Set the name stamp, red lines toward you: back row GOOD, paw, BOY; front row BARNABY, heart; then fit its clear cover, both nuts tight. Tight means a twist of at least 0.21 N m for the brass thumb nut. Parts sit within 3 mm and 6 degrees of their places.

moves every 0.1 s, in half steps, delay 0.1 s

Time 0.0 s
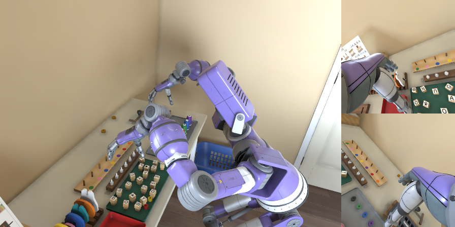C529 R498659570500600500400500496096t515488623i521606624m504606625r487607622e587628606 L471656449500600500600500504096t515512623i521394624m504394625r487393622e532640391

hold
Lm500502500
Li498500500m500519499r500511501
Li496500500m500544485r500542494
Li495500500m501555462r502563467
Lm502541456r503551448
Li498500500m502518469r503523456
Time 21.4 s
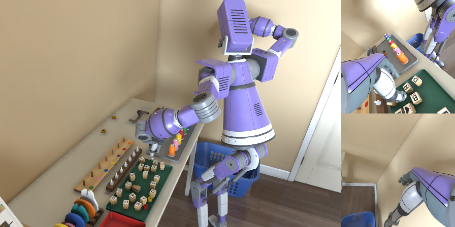C529 R602611706500600500439500580096t515488623i521606624m504606625r487607622e682575650 L496697502500600501461501408025t515481625i515425626m506456574r490460566e541609467

L502500371497504499500
L503500372497504499500
L502504378497504499500
L501514392497504499500
L501526413e475546505
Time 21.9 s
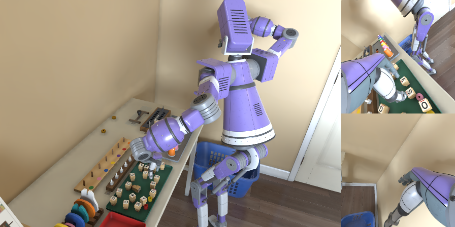C529 R602611706500600500439500580096t515488623i521606624m504606625r487607622e682576650 L497698469500600501459501409025t515481625i515425626m506456574r490460566e542610467

L499540440
L497544464
L497530483497502499500
hold
hold
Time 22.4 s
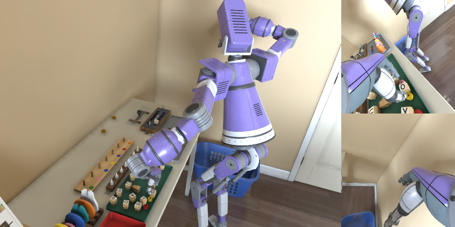C529 R602611706500600500439500580096t515488623i521606624m504606625r487607622e682576650 L498706457500600500457501410025t515481625i515425626m506456574r490460566e536621469

hold
L498516501t501494500i500506500
L498530501
L498532501t500495500i500506500
L500524500t500495500i500506500
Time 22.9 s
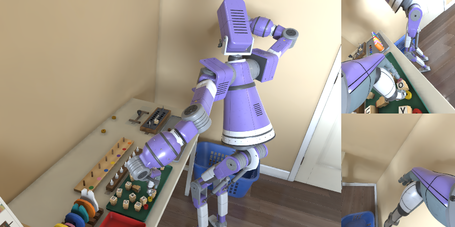C529 R602611706500600500439500580096t515488623i521606624m504606625r487607622e682576650 L497710457500600500457500410018t515476625i515430626m506456574r490460566e535623469

Lt500496500i500506500
L500504500t500496500i500506500
L500500500t500495500i500506500
Lt500495500i501506500
Lt500498499i501504499
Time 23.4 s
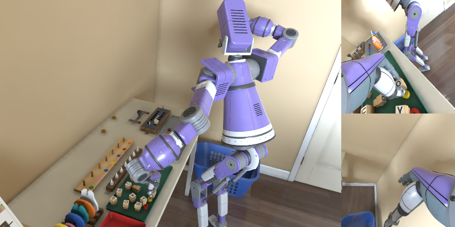C529 R602611706500600500439500580096t515488623i521606624m504606625r487607622e682576650 L497712457500600500457500410009t515471625i515437626m506456574r490460566e534626470

Lt500491497i501510496m500500498r500500498
Lt501485495i502516494m500500497r500500497
Lt502482495i503517494m500500497
Li503517494m500500497r500500497
Lt502483495m500500497r500500497
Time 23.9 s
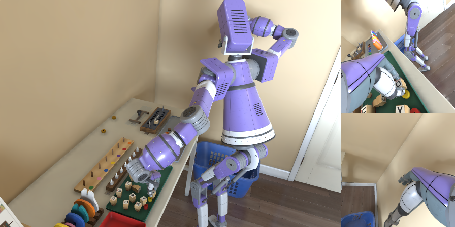C529 R602611706500600500439500580096t515488623i521606624m504606625r487607622e682576650 L497712457500600500457500410007t515470624i516439625m507456571r490460563e534626470

L500496500m500500497
L500474500m500500497r500499497
L500446504
L501424521501506502500m500500497r500499497
L499414545501512502500e530422487
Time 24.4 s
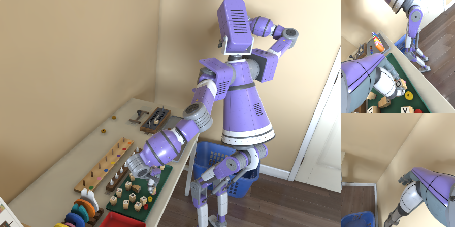C529 R602611706500600500439500580096t515488623i521606624m504606625r487607622e682576650 L497705458500600500457500410008t515470624i516439625m507456567r490459559e536621469

L498434583500518500500m500500497r500499498
L497460616502526499500
L496484630502530499500
L496496633502530499500m500499499r500499499
L495500636502530499500
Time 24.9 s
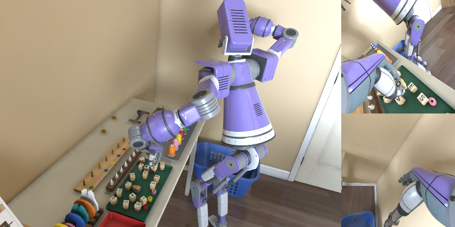C529 R602611706500600500439500580096t515488623i521606624m504606625r487607622e682575650 L497692483500600499439499421008t515470624i516439625m507456564r490457556e540606467

L496500633502530499500
L496500633503530501500
L496502630503530501500
L496500630502530499500
L497500632500530500500
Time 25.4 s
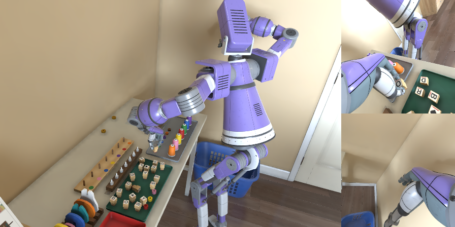C529 R602611706500600500439500580096t515488623i521606624m504606625r487607622e682575650 L495693518500600500420500440008t515470624i516439625m507455563r490457556e526606471

L495500629500530500500
L496500633503530501500
L496500630503530501500
L497500628502530499500
L496500630500528500500
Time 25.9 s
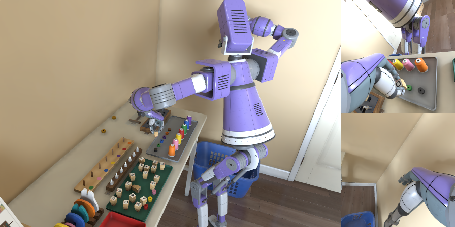C529 R602611706500600500439500580096t515488623i521606624m504606625r487607622e682575650 L494693552500600500407500464008t515470624i516439625m507455563r490457556e500610486

L496500633500530500500
L496498633501530502500
L497498632503530501500e441512638
L498500634502530499500e453506647
L495500629500530500500e469506647
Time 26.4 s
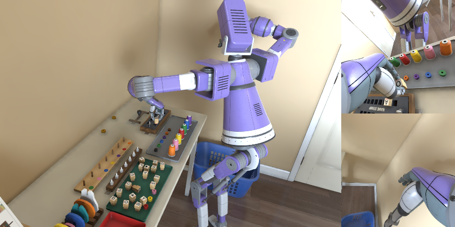C529 R602611706500600500439500580096t515488623i521606624m504606625r487607622e682575650 L493692586500600500400500490008t515470624i516439625m507455563r490457556e479615518

L497500632501530502500e484510652
L497500632501530502500e500512652
L497500632503530501500e515514654
L498504625500530500500
L499516615501526502500
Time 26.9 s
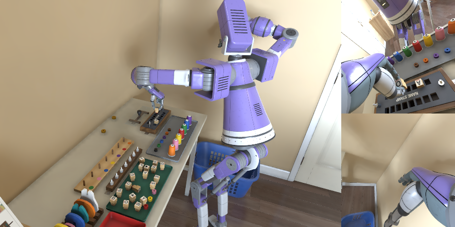C529 R602611706500600500439500580096t515488623i521606624m504606625r487607622e682575650 L492693620500600500401500517008t515470624i516439625m507455563r490457556e476618557

L500532593501522502500
L499532564501514502500
L497526537501508502500
L497536514501504502500t503483494
L498548504
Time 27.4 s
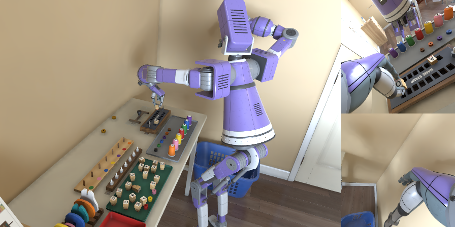C529 R602611706500600500439500580096t515488623i521606624m504606625r487607622e682575650 L491699638500600500405500531008t515470624i516439625m507455563r490457556e487625584

L500536500
L500514500
hold
hold
hold
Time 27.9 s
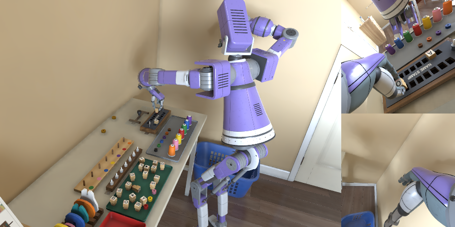C529 R602611706500600500439500580096t515488623i521606624m504606625r487607622e682575650 L491705638500600500405500532008t516470624i516439625m507455563r490457556e490629587

L500504500500502500500
L500508500
L500510500500502500500
L499510498
L499510498
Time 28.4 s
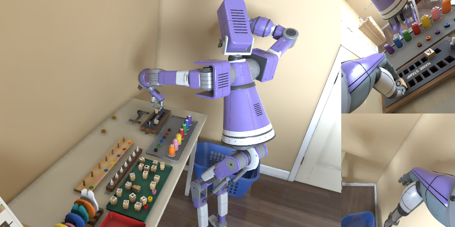C529 R602611706500600500439500580096t515488623i521606624m504606625r487607622e682575650 L491706638500600500406500533008t516470624i516439625m507455563r490457556e491630587

L500510500
L500510500
L500512500
L500510500
L500510500
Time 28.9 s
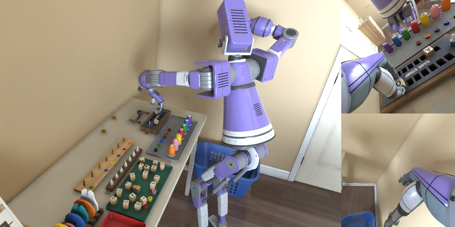C529 R602611706500600500439500580096t515488623i521606624m504606625r487607622e682575650 L491709638500600500406500533008t516470624i516439625m507455563r490457556e492632588

L500510500
L500508500t501483495
hold
hold
L500502500t501487496i502513496
Lt500496499i500504499
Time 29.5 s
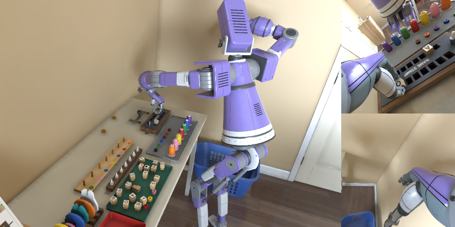C529 R602611706500600500439500580096t515488623i521606624m504606625r487607622e682575650 L491711638500600500406500533008t516470624i516439625m507455563r490457556e493633589

Lt500501500i500499500
Lt500501500i500499500
L500500500t500501500i500498500
L500496500t500502500i500497500e496490500
L500486500t500505500i500492500m500500502r500501502
L498472497500496500500t500510500i500489500m500499504r500501505
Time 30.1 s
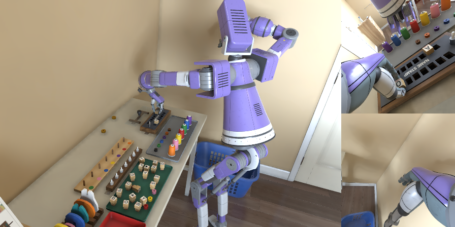C529 R602611706500600500439500580096t515488623i521606624m504606625r487607622e682575650 L491710638500600500406500533013t516473624i516435625m507455563r490457556e493633589

L496442481500484500500t499507500m500500506r500501505
L493422457500470500500m499500506r500501505
L488440421502446499500m499501505r500501505e424446357
L485478390502426499500m500501504r500501504e435462322
L482496373499412498500m500501503r500501503e456472302
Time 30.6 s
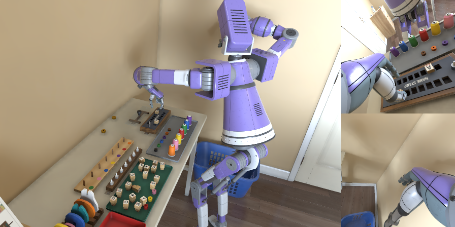C529 R602611706500600500439500580096t515488623i521606624m504606625r487607622e682575650 L490697627499600500400499505026t515481624i515425625m506455571r490459564e480622571

L485500374501412497500m500501502e484478307
L486500375501412497500
L486500375501412497500m500500501
L485500374499412498500
L484500377500414500500
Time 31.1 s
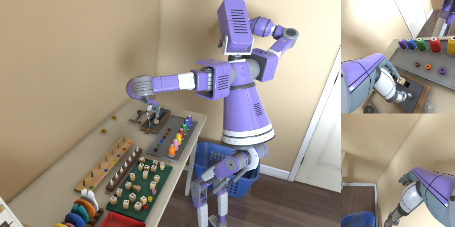C529 R602611706500600500439500580096t515488623i521606624m504606625r487607622e682575650 L486697595500600500426500433025t515481624i516425625m506457574r490460566e478616521

L483500375500412500500
L483500378502414499500e598472371
L483500378499414498500e603468392
L483500375499412498500e608462408
L483500375500412500500
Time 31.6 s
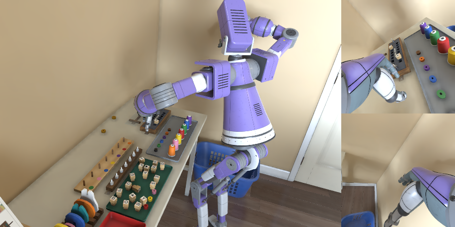C529 R602611706500600500439500580096t515488623i521606624m504606625r487607622e682576650 L482697563500600500495500400025t515481624i516425625m506456574r490460566e501609485

L483502375500412500500e597452444
L483498378500416500500e611488448
L483498382500418500500e637534444
L484500379500414500500e645556455
L485502378499412498500e626548473
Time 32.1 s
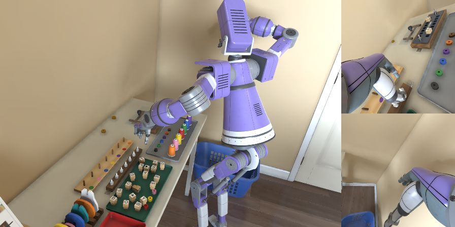C529 R602611706500600500439500580096t515488623i521606624m504606625r487607622e682575650 L478697531500600501566501425025t515481624i516425625m506456574r490460566e531604470

L483504375499410498500e604534487
L483500378498412501500e561502496
L482500373498410501500e529474499
L482500376498414501500e503468501
L484512391500424500500e491486501
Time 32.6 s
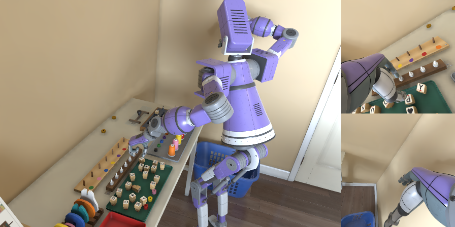C529 R602611706500600500439500580096t515488623i521606624m504606625r487607622e682576650 L474697499500600501600500495025t515481624i516425625m506456574r490460566e552608466

L487524412499438498500e484506500
L490538436497454499500e481520500
L492542463498472501500e475524501
L495530484498488501500
L498512497
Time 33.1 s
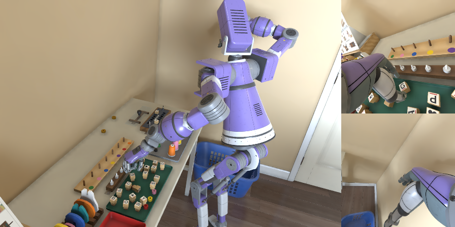C529 R602611706500600500439500580096t515488623i521606624m504606625r487607622e682575650 L472705481500600501593500537025t515481624i516425625m506456574r490460566e549609466

L500502500
hold
hold
hold
L500514500t500495500i499505500e487500501
L500528500e478506502
